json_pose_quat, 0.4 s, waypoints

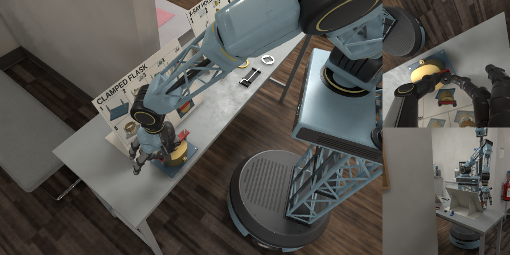R 561 372 113, 1 -4 -100, 72 69 -2, 21, tips 0 -25 176, 30 97 175, 0 20 176, -30 94 176. Base. Camera 303 749 924, 20 -53 -83, -93 -36 0
{"arm": {"position": [0.561, 0.372, 0.113], "rotation": [0.012, 0.392, 0.920, -0.018], "gripper": 0.021, "thumb": [0.000, -0.025, 0.176], "index": [0.030, 0.097, 0.175], "middle": [0.000, 0.020, 0.176], "ring": [-0.030, 0.094, 0.176]}, "base": [0.000, 0.000, 0.000]}

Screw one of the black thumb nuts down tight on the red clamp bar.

{"arm": {"position": [0.560, 0.371, 0.115], "rotation": [0.028, 0.613, 0.790, -0.026], "gripper": 0.007, "thumb": [0.000, -0.002, 0.166], "index": [0.030, 0.094, 0.176], "middle": [0.000, -0.010, 0.163]}}
